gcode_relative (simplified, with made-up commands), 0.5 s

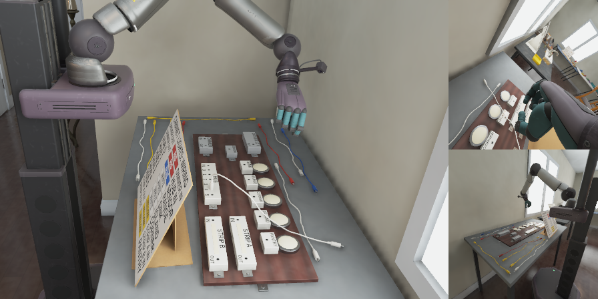R 594 -154 1074, -8 -4 -100, 7 -100 3, 9, tips 18 30 106, 18 64 108, 6 44 74, -10 40 66, -21 39 59. Base. Camera 288 -1086 1510, 12 88 -46, 99 -11 6

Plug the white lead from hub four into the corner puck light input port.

G91 G1 X0.0 Y-1.9 Z-0.3 A0.1 B0.0 C0.0 S8.3
M100 (base) 25.0 -99.9 0.2
